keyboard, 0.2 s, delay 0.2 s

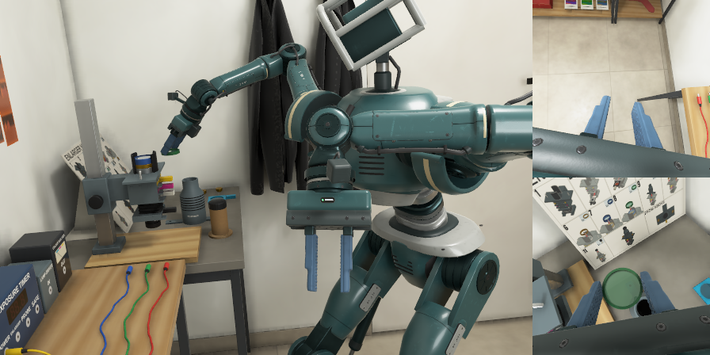R -316 317 1524, -60 78 18, 29 0 96, 54. L 58 324 614, -11 87 -49, -98 0 21, 32. Base. Camera 562, -2 27 96, 100 7 0

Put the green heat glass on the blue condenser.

R> a6 r25 s41 q4 x9
